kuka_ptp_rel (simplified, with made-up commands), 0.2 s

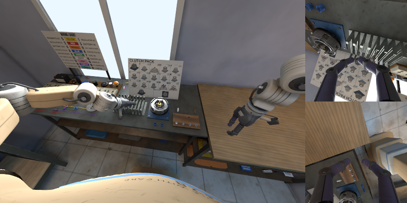R joints 111 46 -117 112 -73 8 -4, 362 -323 992, 0 0 -100, -92 39 0, 27, tips 0 -22 146, 0 22 146. L joints 69 46 -92 109 -38 -39 50, 485 201 927, 59 -24 -77, -5 94 -34, 8, tips 0 13 146, 0 -12 147. Torso joints 575. Base. Head 8 49. Camera 95 11 1441, 64 9 -76, 14 -99 0

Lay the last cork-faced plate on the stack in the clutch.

R: PTP_REL {A1 0.04, A2 0.05, A3 0.02, A4 0.15, A5 -0.02, A6 -0.03, A7 0.09}
R: GRIP(27.6)
L: PTP_REL {A1 5.65, A2 -5.10, A3 -0.80, A4 -7.71, A5 -13.20, A6 3.07, A7 -0.47}
L: GRIP(8.4)
